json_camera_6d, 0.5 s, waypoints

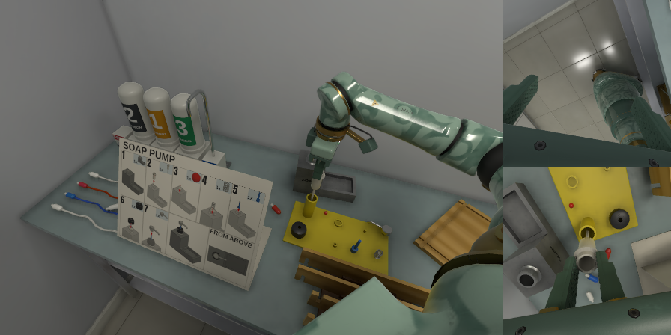R 173 8 623, 1 69 72, -48 64 -61, 23. L -556 124 289, 0 70 72, 87 -35 34, 110. Base. Camera 655, 0 -70 -72
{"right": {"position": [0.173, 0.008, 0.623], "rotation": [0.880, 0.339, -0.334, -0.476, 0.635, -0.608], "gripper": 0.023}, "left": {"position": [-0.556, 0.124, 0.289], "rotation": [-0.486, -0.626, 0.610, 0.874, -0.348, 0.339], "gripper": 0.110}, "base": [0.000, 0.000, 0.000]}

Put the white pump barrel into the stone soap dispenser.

{"right": {"position": [0.182, -0.091, 0.619], "rotation": [0.953, 0.215, -0.214, -0.303, 0.687, -0.661], "gripper": 0.017}, "left": {"position": [-0.556, 0.124, 0.289], "rotation": [-0.486, -0.627, 0.609, 0.874, -0.348, 0.339], "gripper": 0.110}, "base": [0.000, 0.000, 0.000]}
